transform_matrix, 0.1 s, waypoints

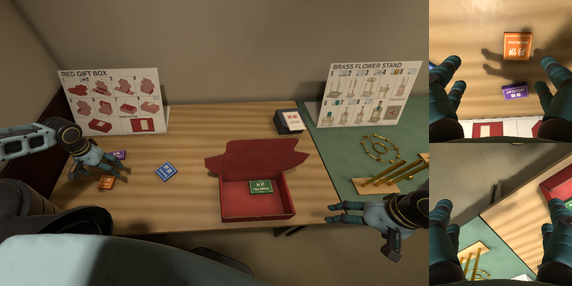R 338 -292 961, 0 1 -100, 20 98 1, 112, tips 19 -66 131, 19 66 131, -19 66 131, -19 -66 131. L 272 515 873, 0 -1 -100, -29 96 -1, 96, tips 19 56 131, 19 -56 131, -19 -56 131, -19 56 131. Base. Head 20 54. Camera 120 26 1473, 55 20 -81, 34 -94 0
right matrix: -0.980 0.201 -0.002 0.338 0.201 0.980 0.006 -0.292 0.003 0.006 -1.000 0.961; gripper: 0.112; thumb: 0.019 -0.066 0.131; index: 0.019 0.066 0.131; middle: -0.019 0.066 0.131; ring: -0.019 -0.066 0.131
left matrix: -0.958 -0.286 0.004 0.272 -0.286 0.958 -0.008 0.515 -0.002 -0.009 -1.000 0.873; gripper: 0.096; thumb: 0.019 0.056 0.131; index: 0.019 -0.056 0.131; middle: -0.019 -0.056 0.131; ring: -0.019 0.056 0.131
base: 0.000 0.000 0.000
head: 0.349 0.949

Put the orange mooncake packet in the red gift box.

right matrix: -0.982 0.190 0.000 0.338 0.190 0.982 0.003 -0.292 0.001 0.003 -1.000 0.961; ring: -0.019 -0.065 0.131
left matrix: -0.961 -0.277 -0.003 0.257 -0.277 0.961 -0.001 0.544 0.003 0.000 -1.000 0.870; thumb: 0.019 0.057 0.131; index: 0.019 -0.057 0.131; ring: -0.019 0.057 0.131
head: 0.344 0.950
